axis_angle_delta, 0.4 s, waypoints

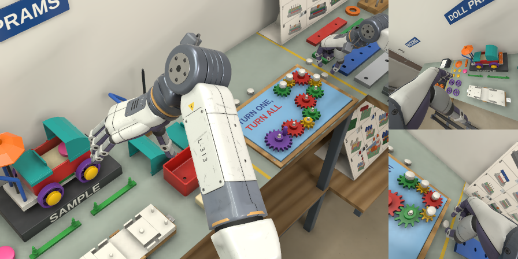R 163 -717 44, 0 0 -100, 77 -64 0, 18, tips 15 24 124, 16 71 125, 6 43 74, -10 41 65, -22 39 60. L 625 -2 420, 0 0 -100, -100 0 0, 96, tips 15 12 123, 21 -106 124, 4 -106 125, -13 -107 122, -28 -104 102. Base. Camera 484 548 1074, 5 -68 -73, -100 -9 1

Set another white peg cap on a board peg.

right position: 0.0 0.0 -0.6; rotation: -0.96 0.26 -0.09 0.1; gripper: 1.9; thumb: 0.0 0.0 0.0; index: 0.0 0.0 0.0; middle: 0.0 0.0 0.0; ring: 0.0 -0.1 0.1; little: 0.0 0.0 0.0
base: 0.0 0.0 0.0
